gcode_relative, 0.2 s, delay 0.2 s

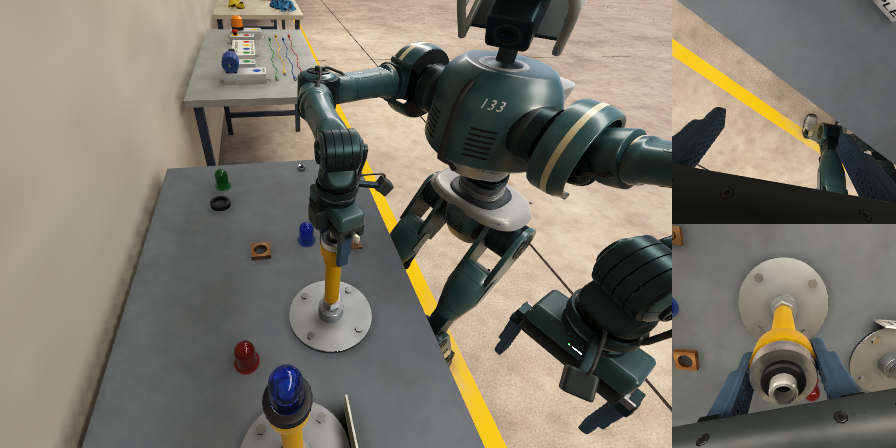R 494 58 216, 0 0 -100, 9 100 0, 53. L 416 425 244, 0 0 -100, 0 -100 0, 110. Base. Camera 770 424 684, -45 -60 -66, -82 57 4

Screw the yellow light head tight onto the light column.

T1 G91 G1 X-0.2 Y-0.8 Z-0.1 A-0.1 B-0.1 C-25.6 S45.5
